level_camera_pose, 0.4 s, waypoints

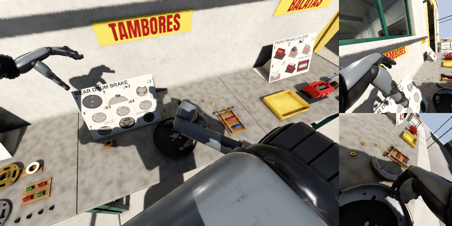R 142 685 404, -12 99 -1, 96 12 27, 1, tips 17 37 124, 24 55 125, 6 54 125, -14 43 56. L -338 314 410, 59 78 22, -26 44 -86, 96, tips 17 13 122, 29 -106 123, 6 -107 125, -18 -107 121. Camera 783, 0 81 59, 100 0 0
R536671351488599499596512527001t500500500i500500500m500500500r500500500 L416579353559578522474544414096t500500500i500500500m500500500r500500500

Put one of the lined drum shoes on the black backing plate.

R536673351487599499596513527001t504529487i499486494m500488494 L416578352
